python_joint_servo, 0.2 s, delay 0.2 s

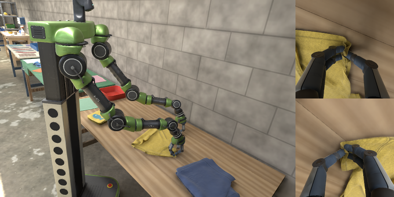R joints -20 27 60 -13 -52 -157, 647 -35 15, -7 1 -100, -100 -3 7, 0, tips 0 -6 142, 12 6 144, -12 7 144. L joints 5 31 53 23 -56 137, 686 247 15, -7 5 -100, 87 -49 -8, 0, tips 0 7 142, 12 -9 144, -12 -10 144. Torso joints 678. Base. Camera 486 -1084 850, -4 92 -39, 99 8 7
right.servo_j([-0.344, 0.466, 1.042, -0.228, -0.908, -2.737])
right.gripper.move(0.000)
right.move_thumb(0.000, -0.006, 0.142)
right.move_index(0.012, 0.006, 0.144)
right.move_middle(-0.012, 0.007, 0.144)
left.servo_j([0.089, 0.537, 0.930, 0.401, -0.972, 2.395])
left.gripper.move(0.000)
left.move_thumb(0.000, 0.007, 0.142)
left.move_index(0.012, -0.009, 0.144)
left.move_middle(-0.012, -0.010, 0.144)
torso.move(0.678)
base.move(0.000, 0.000, 0.000)

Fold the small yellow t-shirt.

right.servo_j([-0.347, 0.454, 1.082, -0.227, -0.937, -2.741])
right.move_thumb(0.000, 0.014, 0.130)
right.move_index(0.012, -0.009, 0.136)
right.move_middle(-0.012, -0.009, 0.136)
left.servo_j([0.092, 0.528, 0.943, 0.412, -0.969, 2.388])
left.move_thumb(0.000, -0.013, 0.130)
left.move_index(0.012, 0.008, 0.136)
left.move_middle(-0.012, 0.007, 0.136)
